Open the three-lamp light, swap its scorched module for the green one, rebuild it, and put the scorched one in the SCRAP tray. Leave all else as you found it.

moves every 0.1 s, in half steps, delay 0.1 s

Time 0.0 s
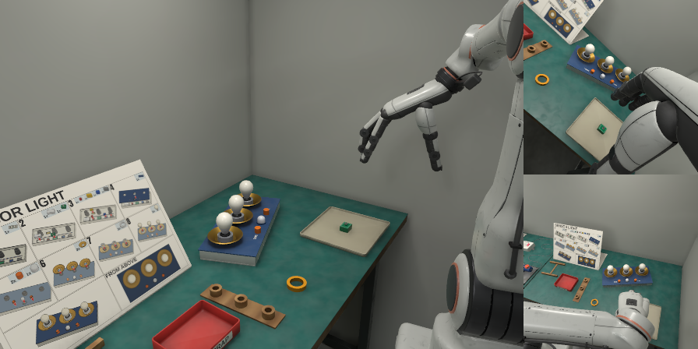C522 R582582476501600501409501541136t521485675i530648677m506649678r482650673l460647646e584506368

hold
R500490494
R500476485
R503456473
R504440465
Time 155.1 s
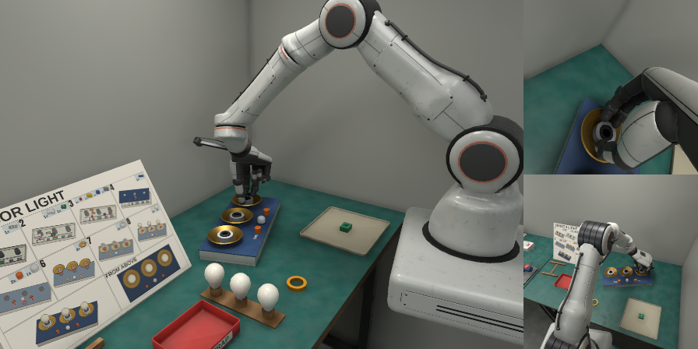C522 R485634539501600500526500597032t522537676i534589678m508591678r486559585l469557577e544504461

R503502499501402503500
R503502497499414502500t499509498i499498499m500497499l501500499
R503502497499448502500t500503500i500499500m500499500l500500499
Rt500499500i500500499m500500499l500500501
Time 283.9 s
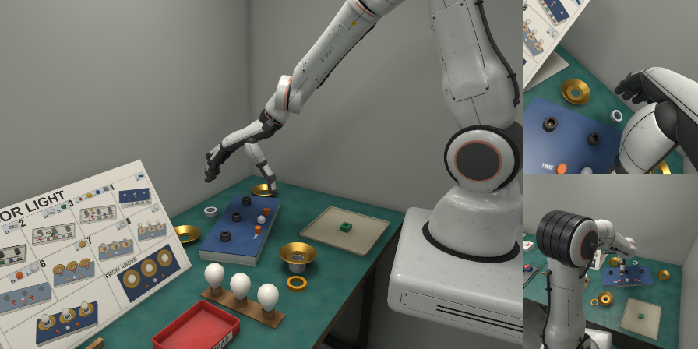C522 R483611505498600501407498538136t521470667i530663668m506663669r482664664l460660636e574478446

R502564501499482502500
R500560500500484500500
R500548500502488501500
R503532499501492503500
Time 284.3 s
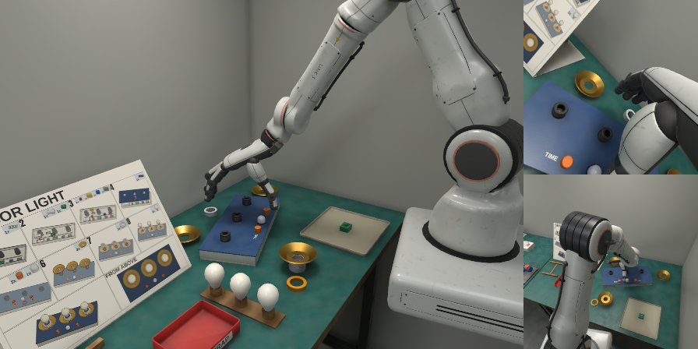C522 R483626505498600500403498525136t521470667i530663668m506663669r482664664l460660636e567484455

R503512499
hold
R503498499500500500500
hold
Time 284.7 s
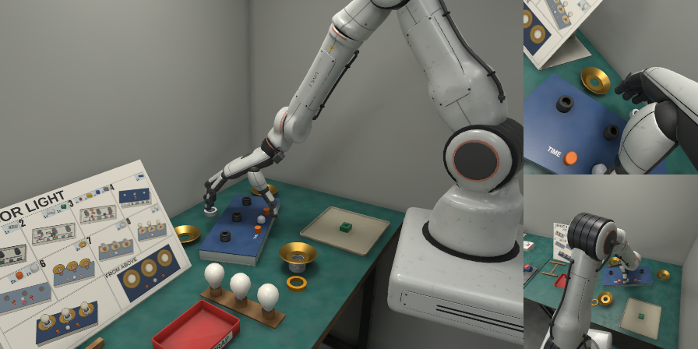C522 R483630505497600501402497521136t521470667i530663668m506663669r482664664l460660636e565486457

hold
R503514503
R507532505
R507542505
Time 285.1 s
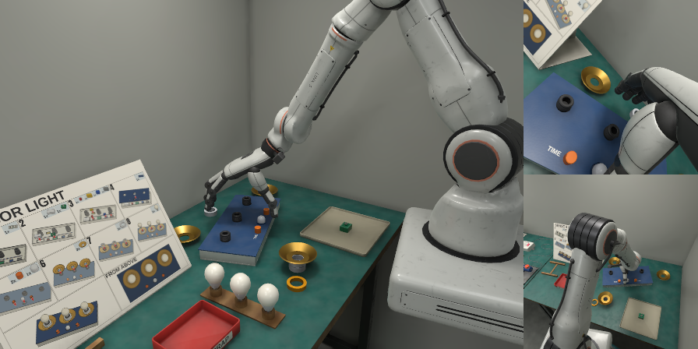C522 R483632506497600501402497521136t521470667i530663668m506663669r482664664l460660636e564487458

R504540502
R500534500
R501528498
R503522499
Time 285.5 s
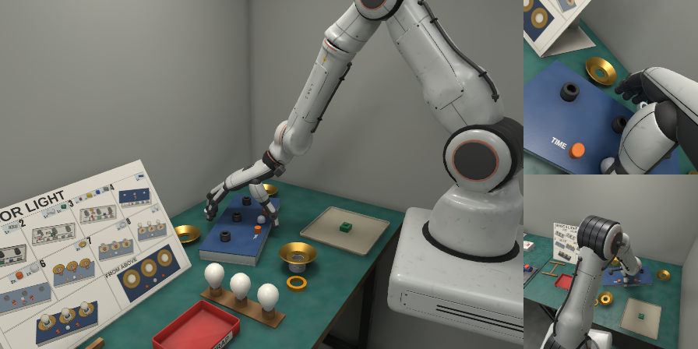C522 R484641506497600500402497521136t521470667i530663668m506663669r482664664l460660636e560492463

R503518499
hold
hold
hold
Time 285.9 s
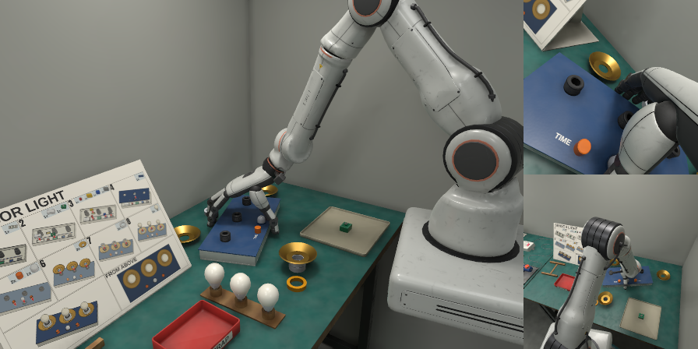C522 R484645506497600500402497521136t521470667i530663668m506663669r482664664l460660636e558494465

Rt500502501i500495503m500498502r500497502l500497502
Rt500505502i500493504m500496503r500495504l500495504
Rt500505502i500493504m500496503r500495504
Rt500503502i500495503m500495503r500494503l500495503
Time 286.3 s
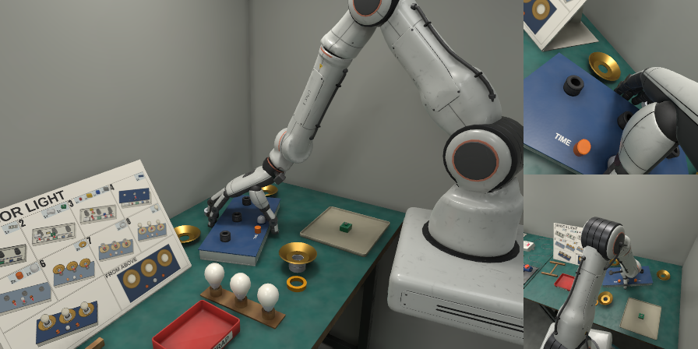C522 R484645506497600500402497521136t521472668i530659671m506661670r482662666l460658639e558494465

Rm500496503r500496502l500496503
Rt500501501i500501500m500497503
R503500499t500504502i500501499r500499501
Rt500505501i500495501m500500499r500494503l500495503
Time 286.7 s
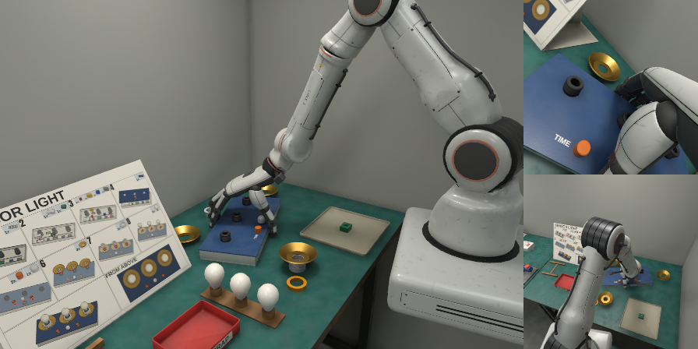C522 R484645506497600500402497521136t521475670i530656673m506656674r482656669l460653642e558494465

Rt500512503i500490503m500498499
Rt500517504i500488504m500496500r500496502
Rt500520505i500487505m500495501r500497501
Ri500485505r500496501
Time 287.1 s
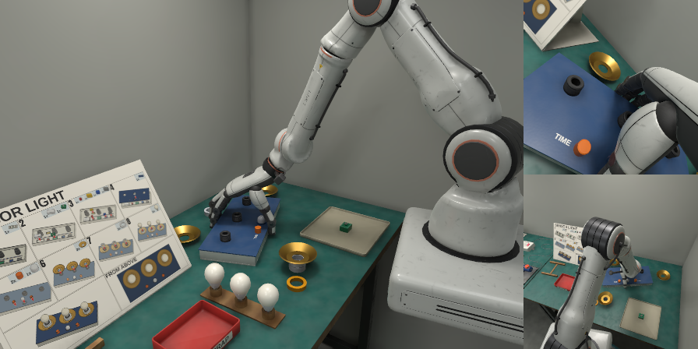C522 R484645506497600500402497521136t522481672i530655673m506654674r482653671l460648645e558494465

Rt499515503r500495501
Rt499511502i500487504m500499500
Rt499507501i500489504m500499500r500497501
Ri499486505m500499500r500495501
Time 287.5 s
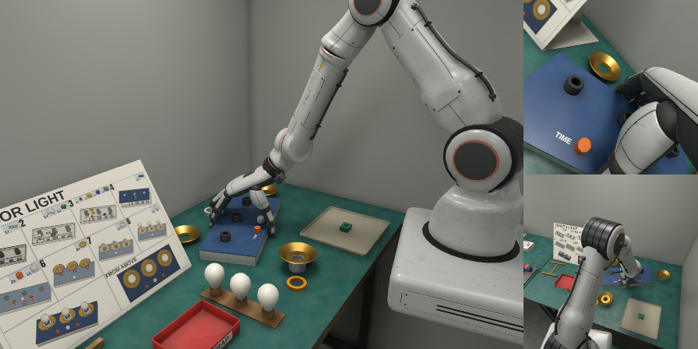C522 R484645506497600500402497521136t522483673i530657673m506652675r482654671l460648645e558494465

R500498500t499515503i499481506m500496501r500494502
R500496500t499517503
R500492500
R500488500t498517503r500494502
R500482500502502501500
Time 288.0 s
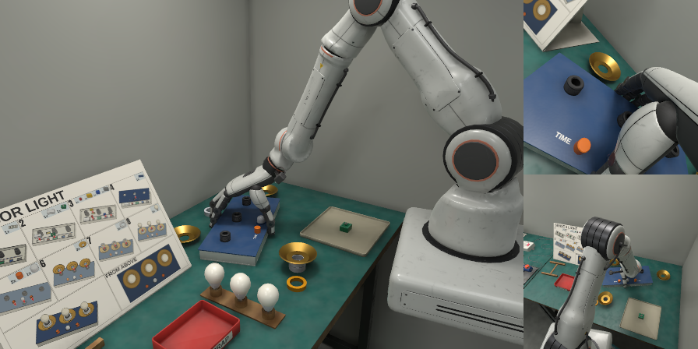C522 R484644506497600500402497521136t522483673i530657673m506652675r482654671l460648645e559494464

R500478500
R498476499
R500472500r501492502
R500470500
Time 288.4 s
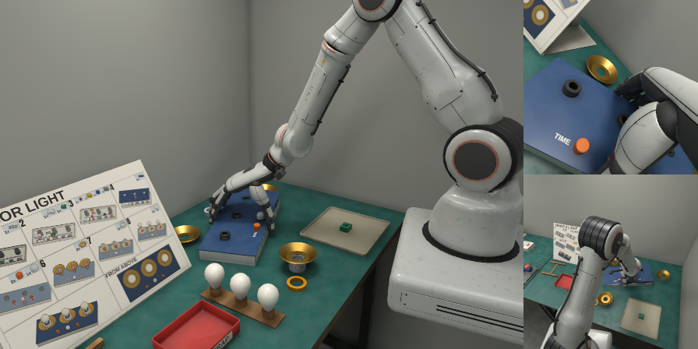C522 R484641506497600501402497521136t522483673i530656673m506652675r482654671l460648645e560492463

R500472500
R500482500
R500484500
R502472501500504500500
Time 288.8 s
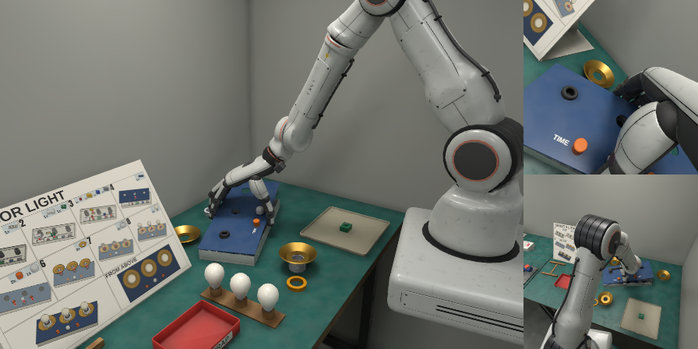C522 R484637506497600501402497521136t522483673i530656673m506653675r483654671l460648645e562489461

R503452499500510500500
R502430501500514500500t496516502m501495500
R502418501500516500500
R501414503500520500500t495515502i499490503m501491501
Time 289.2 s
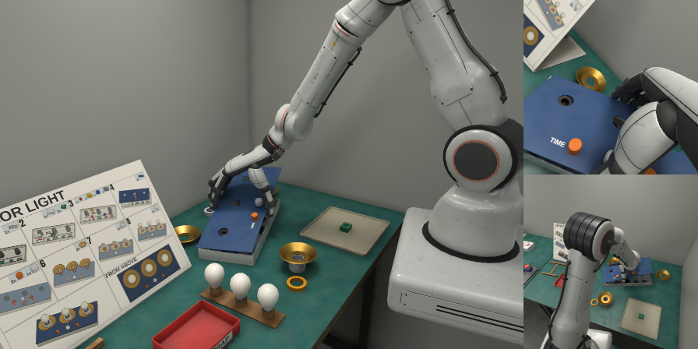C522 R484626506497600501404497528136t522489674i529643677m506652675r483652672l460648645e566485456

R501424498499520497500t502494501i501504500m499494503r499496500l500495503
R502436496499518497500t503488500i501506499m499502502r499504499l500500501
R503452497500512500500t503488499i501509498m499505501r499506499l500502499
R503476497500506500500t501493499i500506498
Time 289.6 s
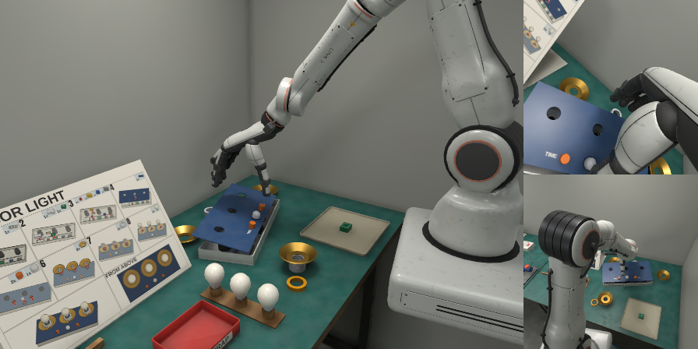C522 R484610506497600501409497541136t521488676i530645678m506648677r482648672l460646646e574478446

R503496499
hold
hold
hold
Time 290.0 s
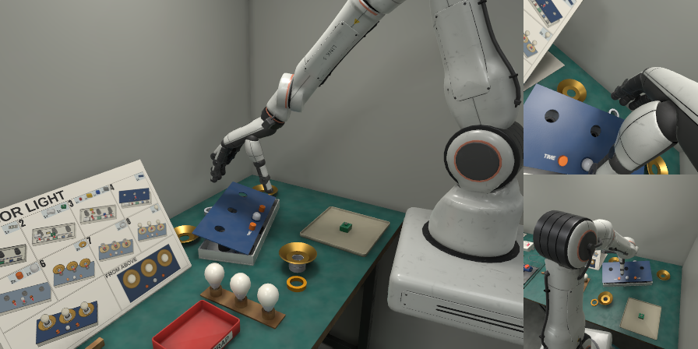C522 R484608506497600501410497543136t522482675i530650676m505651677r482651672l460648645e576477444

hold
hold
hold
hold
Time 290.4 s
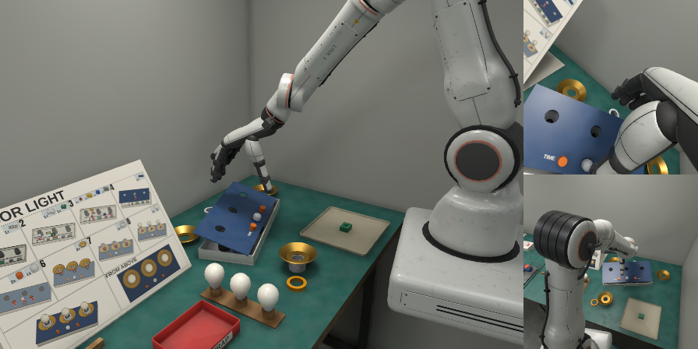C522 R484608506497600501410497543136t522482675i530650676m505651677r482651672l460648645e576477444

hold
hold
hold
hold
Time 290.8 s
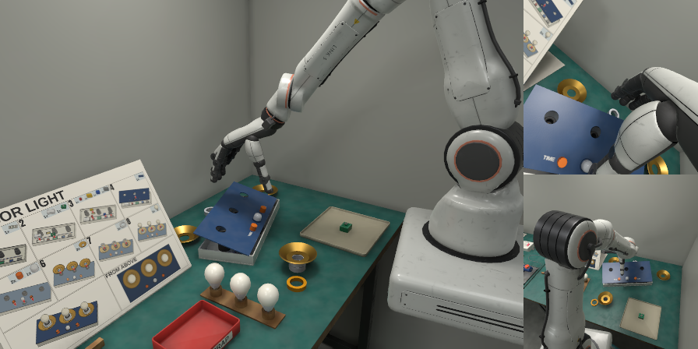C522 R484608506497600501410497543136t522482675i530650676m505651677r482651672l460648645e576477444

hold
hold
hold
R500508500500496500500t500498499i500503499m500502499r500502499l500503498
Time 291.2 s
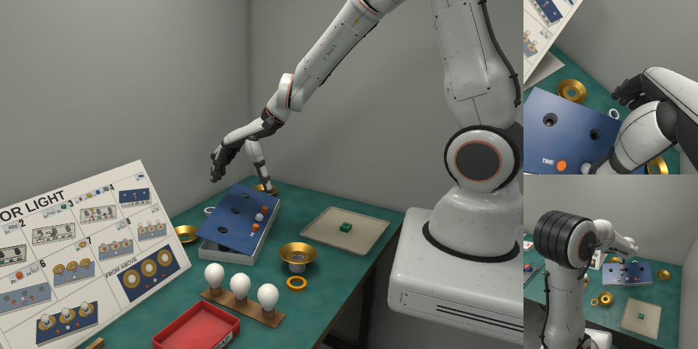C522 R484608506497600501410497543136t522482675i530650676m505651677r482651672l460648645e576477444

R500518500500490500500t500492495i500508495m500508495r500508495l500507495
R499532502500486500500t500488492i500512492m500512492r500511493l500511492
R498540504502486501500t498490494r500510494
R498544504502484501500t499494497m500505497l500506496
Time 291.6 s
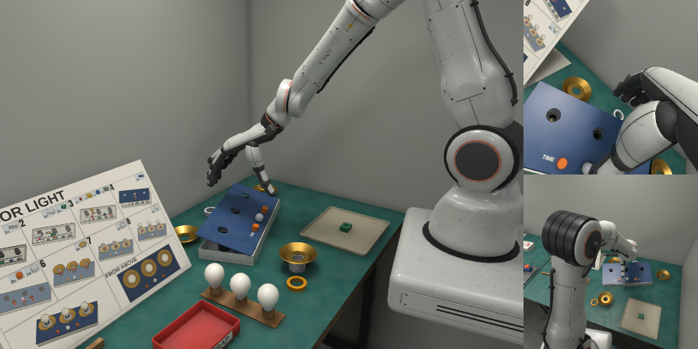C522 R484614506498600501406497535136t522472669i530659670m505661671r482661666l461655641e574478447

R498542504499484502500l499505496
R501540503499488502500t500500498r500500499
R502536501500490500500
R500530500t501501500
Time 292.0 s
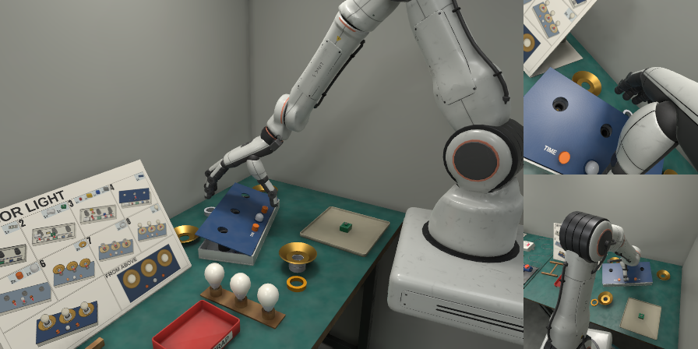C522 R483624507497600501403497525136t521470667i530663668m505663669r482664664l460661636e568483454

R502526501
R503522499
R503518499
R503514499
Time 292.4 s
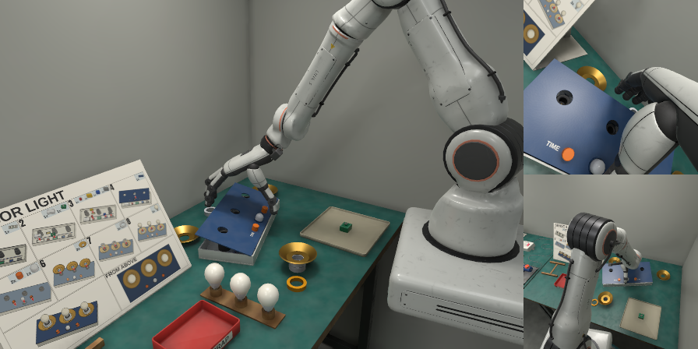C522 R483630507498600501403498523136t522470667i530663668m505663669r482664664l460661636e565486458

R502508501
hold
hold
R501498498
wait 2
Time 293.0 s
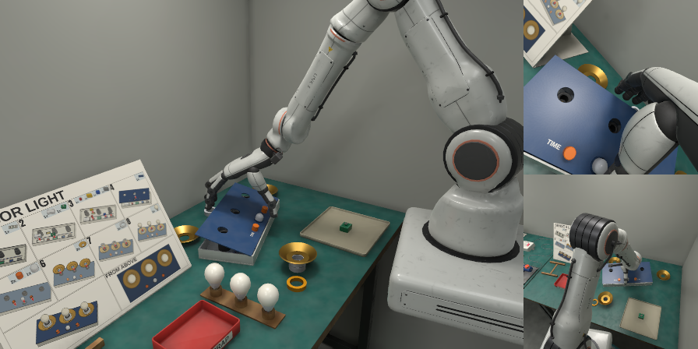C522 R483632507498600501403497524136t522470667i530663668m505663669r482664664l460661636e564487458

R503498499
R505500498
R508502497
R510502498
R510500498
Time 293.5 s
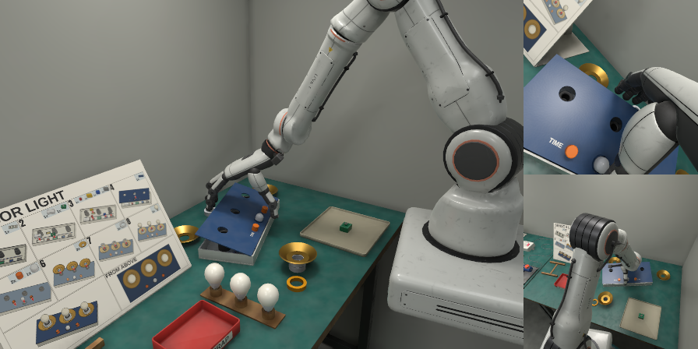C522 R484632507498600501403497524136t522470667i530663668m505663669r482664664l460661636e564487458

R510500498
R507498499
R507498499
R507498499
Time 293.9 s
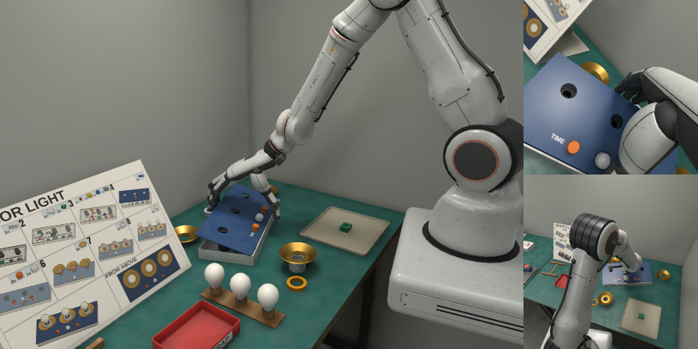C522 R485632507497600501403497524136t522470667i530663668m505663669r482664664l460661636e565487458

hold
R504498500
R504498500
R504498500
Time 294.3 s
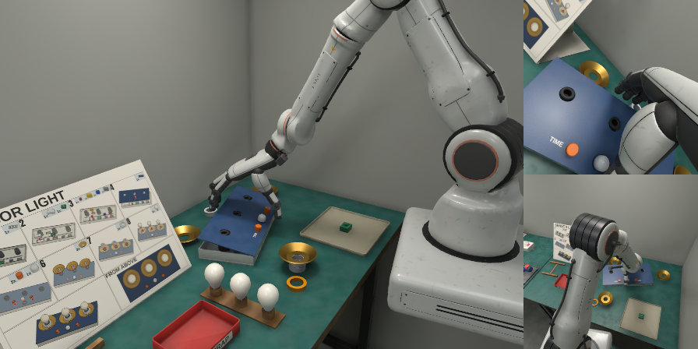C522 R486632507498600501403497524136t522470667i530663668m505663669r482664664l460661636e565487458

hold
R503498499
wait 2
R499504497502500505500
R496508498502498510500
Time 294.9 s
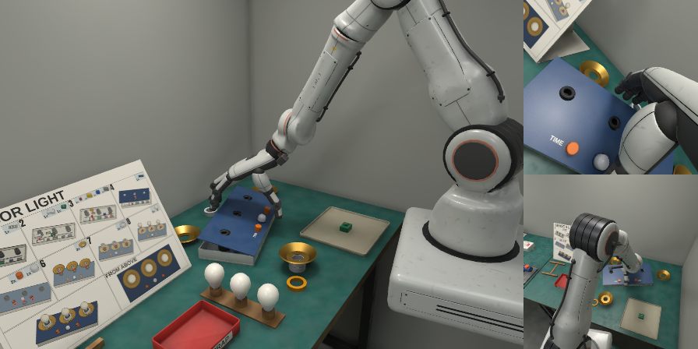C522 R486632507497600501403497524136t522470667i530663668m505663669r482664664l460661636e565486458

R494516498503498514500
R494520500504500517500
R496524498504502517500
R497522501505502515500
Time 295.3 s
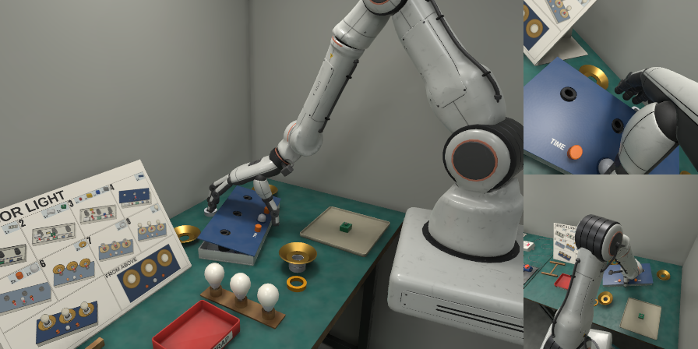C522 R484636507486599503404486523136t522470667i530663668m505663669r482664664l460661636e564489461

R500520500504500512500
R502516501501500509500
R503512499500500504500
R501506498
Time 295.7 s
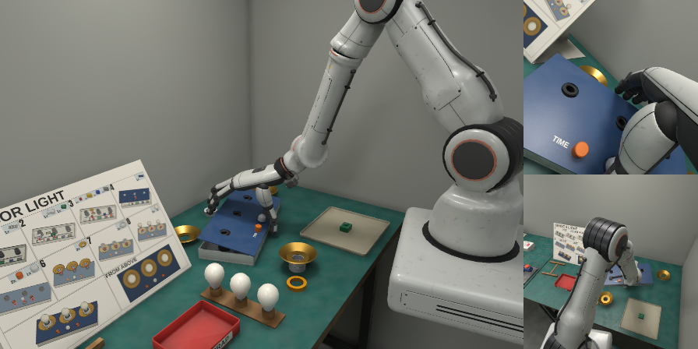C522 R483640507478597505405478523136t522470667i530663668m505663669r482664664l460661636e561493466

R501502498
hold
hold
Rt500505503i500496504m500495504r500496503l500496503
Ri500496504
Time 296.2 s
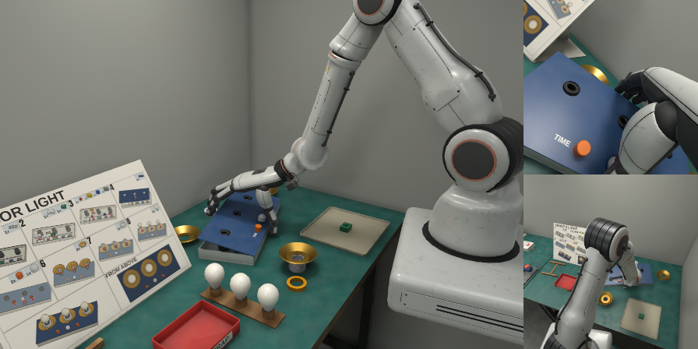C522 R483641507478597505405478522136t522470667i530663668m505663669r482664664l460661636e561494466

Ri500494504m500494504r500496503l500496503
Rt500502501i500494503m500495503r500496503l500497503
Rr500496503l500496503
Rt500501501i500498501
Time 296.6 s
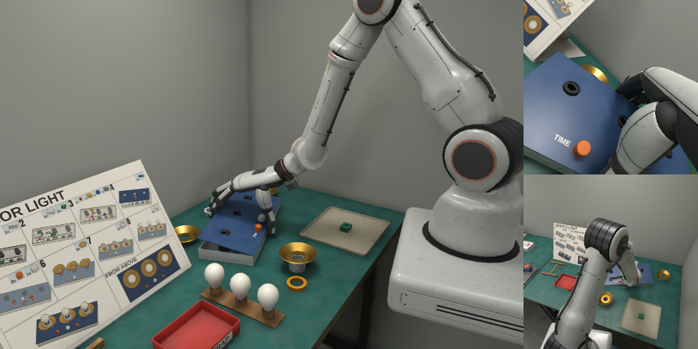C522 R483641507478597505405478522136t522475670i530656673m505656675r482658668l460655640e561494466

Rt500503501i500497501m500498500r500496502l500496503
Rt500512503i500492502m500496500r500494503l500494504
Rt500520505i499488504m500494501
hold
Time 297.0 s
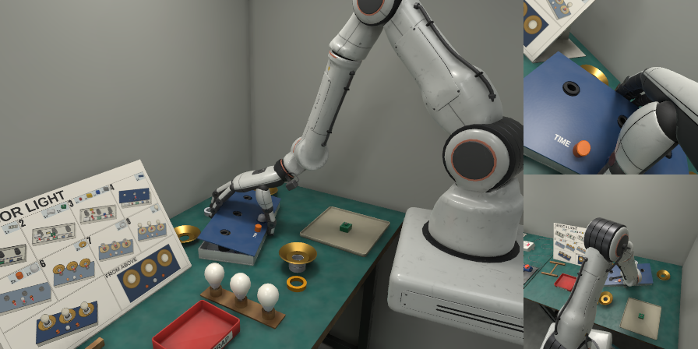C522 R483641507478598505405478522136t522479671i530655673m505652675r482652671l460649645e561493466

Rt500517504i500487504m500497501r500496501
Rt500514503i500488504
Rt499509502i500490504m500501500
Rt499504501i500491504r500497501
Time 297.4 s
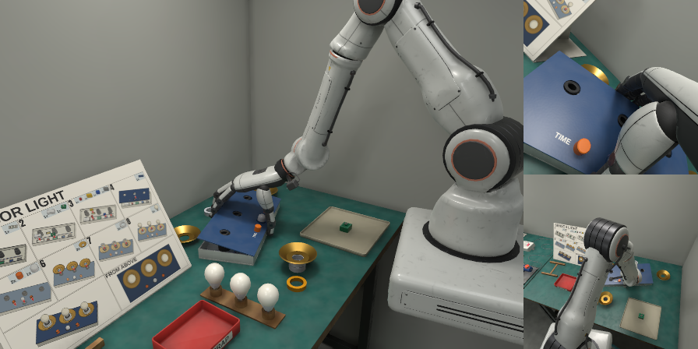C522 R484641507479598505405478522136t522482673i530657673m506649676r482653671l460648645e561493466

Rt498501500i500492503m500502500
R498498499t498507501i500485505m500499500r501496501
R500496500t499517503i500482505m500497500r501495501
R500494500t499520504i500483505m500496500
R500490500i499483505
R498486499i499482505
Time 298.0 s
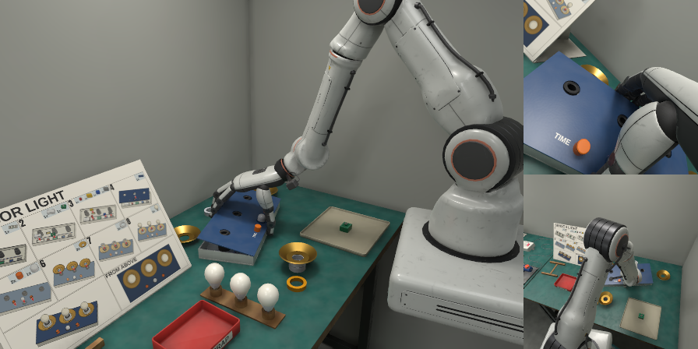C522 R484641507479598505405478522136t522481673i530656673m506649676r483653671l460648645e561493466

R500482500
R498480499500500496500
R498478499498500488500
R498480499496500483500t497517503
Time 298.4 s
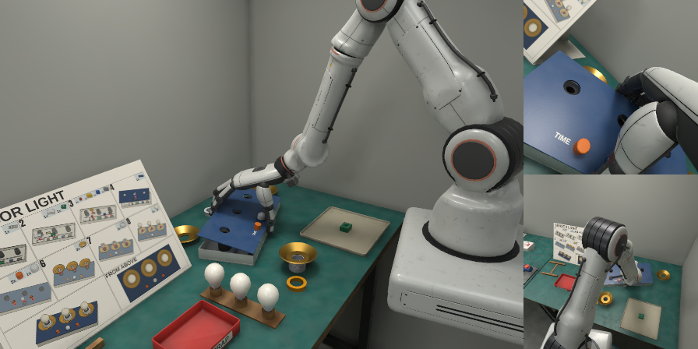C522 R484639507480598504405479523136t522482673i530656673m505649676r483653671l460648645e562492465

R498482499495500481500
R498486499497500481500
R500486500498500484500
R500488500498500488500
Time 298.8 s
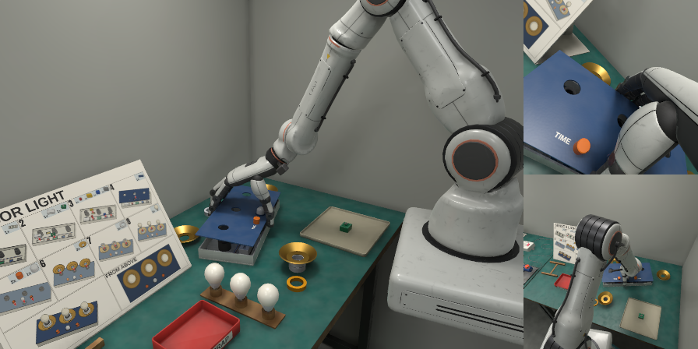C522 R484636507493600501403493523136t522482673i530656673m505649676r482653671l460648645e562489461

Rt497516502i500480506r500494502
hold
Ri500482506m501497501
hold
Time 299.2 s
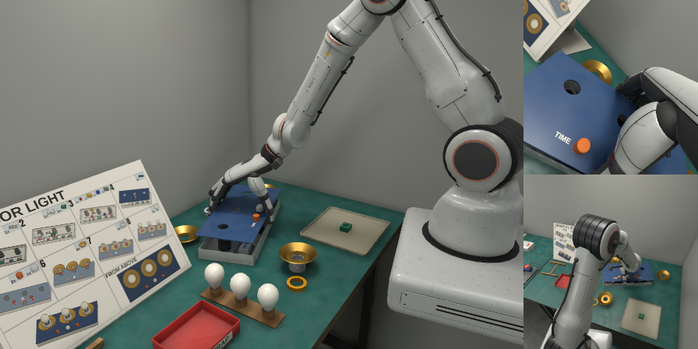C522 R484635507499600500403499523136t522483673i530657672m505650676r482654671l460648645e562489460

R503486499t496514502i500480506m500496501r500492502
R503468497501500498500i500477507m500495501
R503454497502502496500
R504452495500504496500
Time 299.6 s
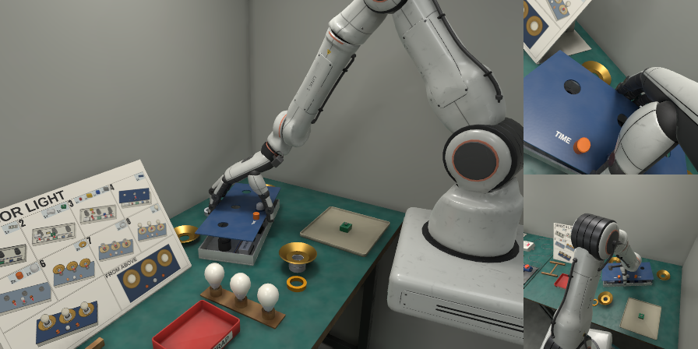C522 R484633507499600500403499523136t522483673i530658672m506650676r482654671l460648645e564487458

R503456493498506495500t495513502i500480506
R504458491497506492500
R506462492498508490500i500478507
R506464492498510490500
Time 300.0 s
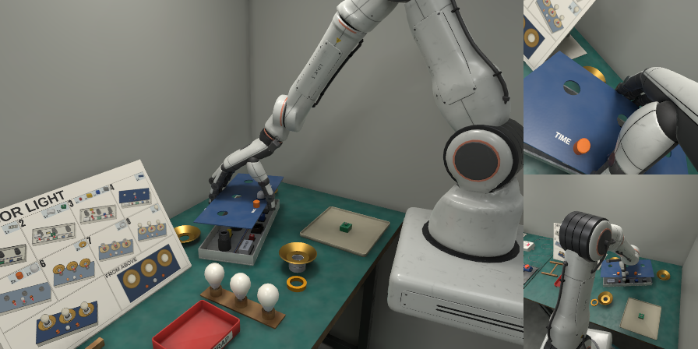C522 R485623505503600499404503527136t521482673i530657673m506649676r482654671l460648645e568483453

R509468489498510490500
R510472487498512490500
R511474485497514492500
R513476484497516492500
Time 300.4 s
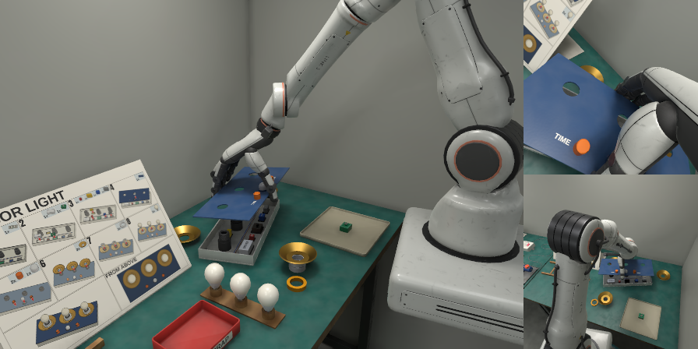C522 R486617503510599496407510535136t521482673i531657673m506649676r482653671l460648645e571480448

R516480483499520493500
R517482481499522493500t497513502i499479506
R517486479500524496500
R518490477500524496500
